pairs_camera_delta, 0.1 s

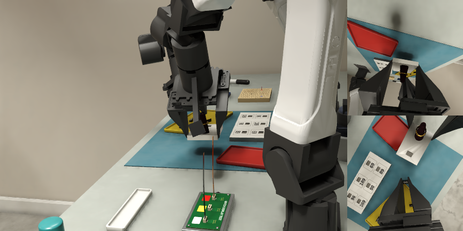R 62 -13 870, 20 97 -15, -90 12 -42, 14. L 56 32 747, 20 66 72, -97 2 25, 59. Camera 298, -8 -96 -27

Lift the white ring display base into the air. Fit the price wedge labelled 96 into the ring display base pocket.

R: position x=+1 y=-4 z=-18 rotation rx=-2.0 ry=+6.6 rz=-0.2 grip=-2 | L: position x=+11 y=-4 z=-4 rotation rx=-1.2 ry=-7.0 rz=-1.3 grip=-10
